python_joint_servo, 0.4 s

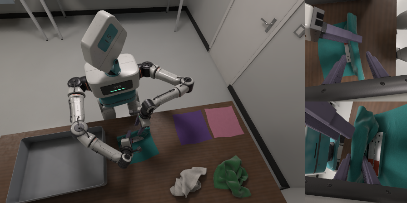R joints 90 8 -106 53 147 -101 -39, 399 -5 847, -73 29 -62, 64 -1 -77, 32. L joints 103 38 -88 116 102 -77 -13, 398 55 908, 8 -28 -96, -100 2 -9, 60. Torso joints 249. Base. Camera 752 -38 1888, -46 23 -86, 35 93 6
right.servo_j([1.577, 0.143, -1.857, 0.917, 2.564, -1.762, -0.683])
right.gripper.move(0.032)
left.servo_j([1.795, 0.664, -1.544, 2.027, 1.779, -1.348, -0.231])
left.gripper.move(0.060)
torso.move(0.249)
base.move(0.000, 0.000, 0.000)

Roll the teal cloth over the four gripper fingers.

right.servo_j([1.597, 0.169, -1.856, 0.980, 2.547, -1.720, -0.668])
right.gripper.move(0.024)
left.servo_j([1.791, 0.663, -1.544, 2.015, 1.778, -1.350, -0.240])
left.gripper.move(0.056)
